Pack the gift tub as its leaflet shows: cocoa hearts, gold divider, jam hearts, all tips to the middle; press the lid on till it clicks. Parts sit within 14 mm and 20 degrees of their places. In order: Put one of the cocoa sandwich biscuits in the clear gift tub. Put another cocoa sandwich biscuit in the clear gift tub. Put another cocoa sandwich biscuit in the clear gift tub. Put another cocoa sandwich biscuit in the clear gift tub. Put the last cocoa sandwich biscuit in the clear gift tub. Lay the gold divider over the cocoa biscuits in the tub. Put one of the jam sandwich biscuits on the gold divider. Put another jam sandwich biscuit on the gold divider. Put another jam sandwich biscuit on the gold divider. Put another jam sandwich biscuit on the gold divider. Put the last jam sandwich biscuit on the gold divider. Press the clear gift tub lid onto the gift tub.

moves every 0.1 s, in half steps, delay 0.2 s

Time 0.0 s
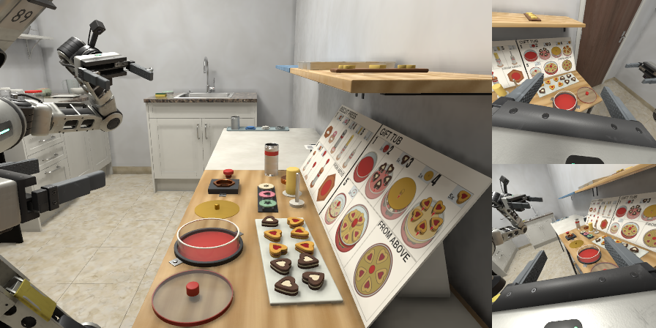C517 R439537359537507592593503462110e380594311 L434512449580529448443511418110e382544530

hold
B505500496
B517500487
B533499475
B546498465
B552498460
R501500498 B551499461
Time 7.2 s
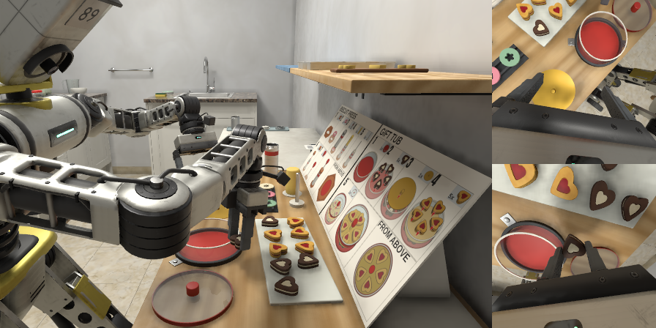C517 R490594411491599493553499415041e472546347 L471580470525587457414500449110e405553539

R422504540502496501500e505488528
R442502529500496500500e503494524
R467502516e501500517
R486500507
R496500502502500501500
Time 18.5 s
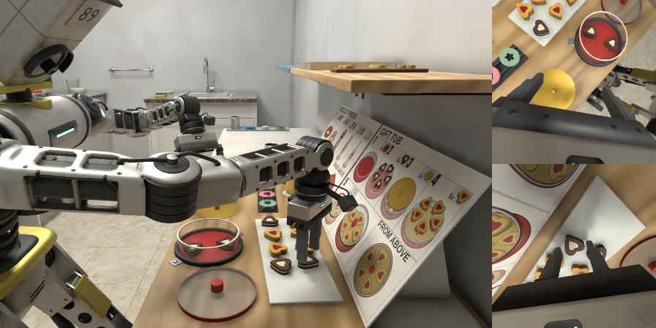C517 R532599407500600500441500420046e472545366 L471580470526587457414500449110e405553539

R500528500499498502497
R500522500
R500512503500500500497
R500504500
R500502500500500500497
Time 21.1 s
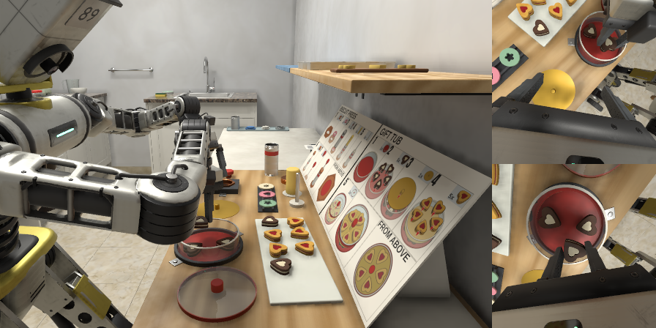C517 R470595433500600500422500438041e471551362 L471580470526587457414500449110e405553539

R500500500
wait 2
R500508500
R500516500
R499530502
R497538503500502500500
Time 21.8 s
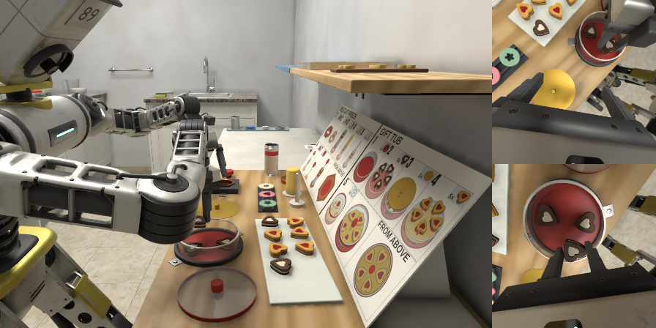C517 R470596433500600500422500438041e471552362 L471580470526587457414500449110e405553539

R495540503
R497534503
R499520502
R500508500500500500505
hold
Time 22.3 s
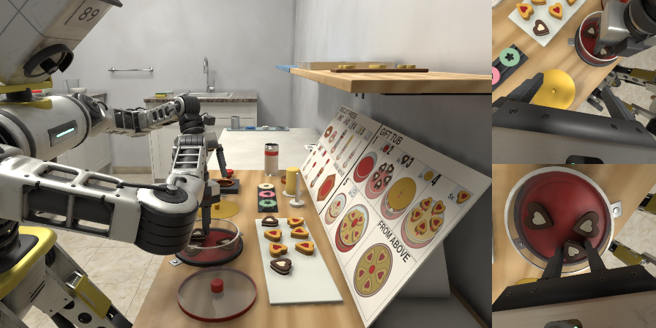C517 R469605434500600500421500439041e470557362 L471580470526587457414500449110e405553539

hold
R500500500
hold
hold
hold
hold
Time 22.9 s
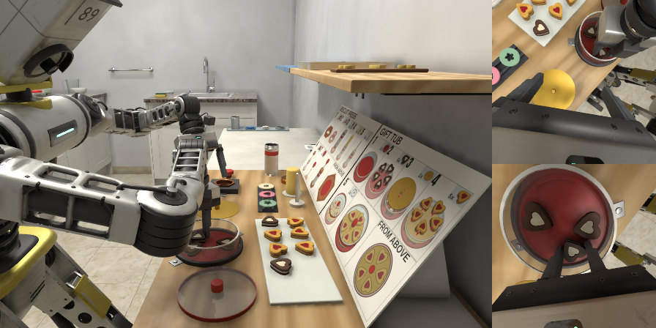C517 R469606434500600500421500439046e470557362 L471580470526587457414500449110e405553539

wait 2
R500492500
R500480500
R504460498500498500500
R511448499498494499506
R535458512492476493500
R558478525486454485500
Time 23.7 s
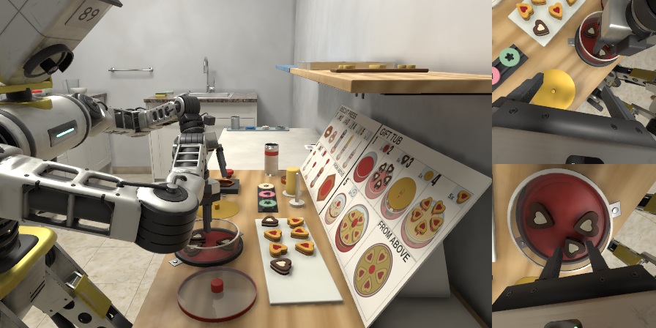C517 R470599434500600500422500438046e471553363 L471580470526587457414500449110e405553539

R579492535483434477500
R593496542484422473500
R598498546488418468500
R599500547492418466500
R599500545496418465500
